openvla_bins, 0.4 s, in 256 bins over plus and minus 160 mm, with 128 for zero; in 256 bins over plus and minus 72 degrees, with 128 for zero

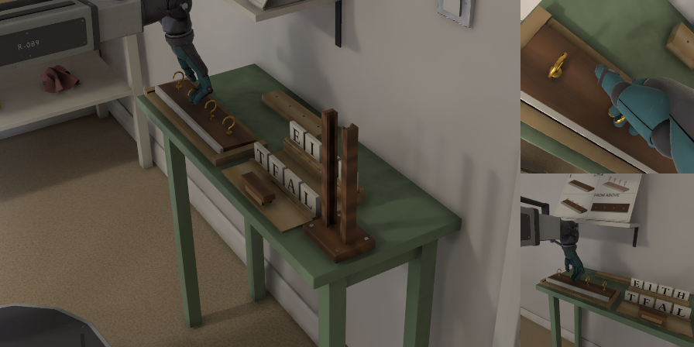R -196 -187 2048, -43 87 26, 81 24 54, 0, tips 65 96 80, 21 91 109, 8 87 116, -14 86 110, -33 76 96. Base. Camera 1006, -4 -84 -54

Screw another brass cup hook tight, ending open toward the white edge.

130 116 124 128 128 128 0 128 128 128 129 127 128 126 131 127 128 128 128 128 128 128 129 128 128
